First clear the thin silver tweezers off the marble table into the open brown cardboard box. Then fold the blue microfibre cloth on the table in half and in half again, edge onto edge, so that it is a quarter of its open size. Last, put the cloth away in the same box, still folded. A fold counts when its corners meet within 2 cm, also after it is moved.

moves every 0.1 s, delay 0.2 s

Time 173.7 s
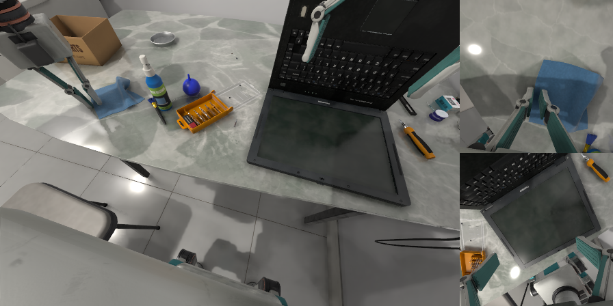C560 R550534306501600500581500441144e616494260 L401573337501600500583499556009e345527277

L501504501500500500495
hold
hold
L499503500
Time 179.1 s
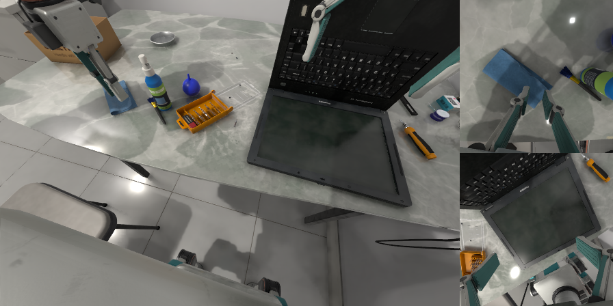C560 R550534305501600500581500441144e616494260 L424565336500600500582500443028e357528294

L503505484500518500500
hold
L501502493
L500501499
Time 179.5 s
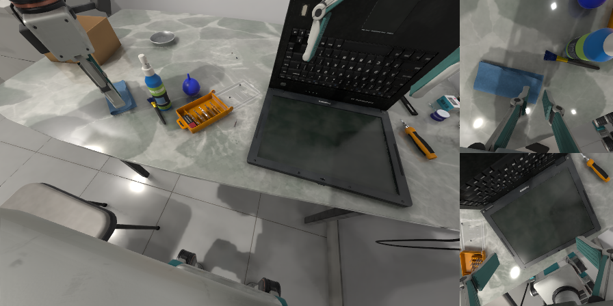C560 R550534305501600500581500441144e616493260 L425566331500600500555500416028e356528292

hold
hold
L500504501501500501500
L499509501502501502500
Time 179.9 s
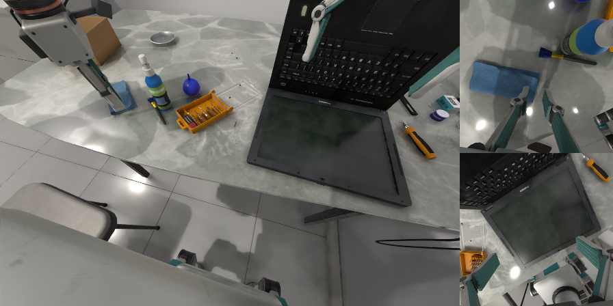C560 R550534305501600500581500441144e616494260 L425567330500600500553500415028e355528292

L499514501503501502500
L499516501503501502500
L500515501
L500513501501501500492
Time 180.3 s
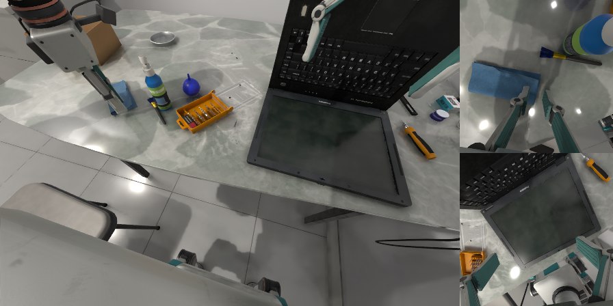C560 R550534305501600500581500441144e616494260 L425570330498600503552503415028e355529292

L499508502
L498506503500500500486
L497505504
L498505503499500500493
